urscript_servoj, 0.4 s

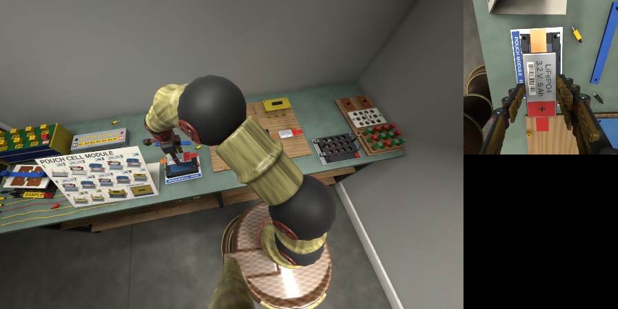R joints -45 20 32 87 0 41 128, 445 416 154, 0 -1 -100, 99 12 0, 54. Torso joints 272. Camera 39 192 942, 45 -5 -89, -9 -100 1
servoj([-0.7864, 0.3494, 0.5573, 1.5146, -0.0032, 0.7195, 2.2420])
rq_move(150)
set_torso([0.272])

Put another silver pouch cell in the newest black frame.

servoj([-0.8019, 0.4056, 0.5707, 1.4808, 0.0052, 0.6788, 2.2500])
rq_move(159)
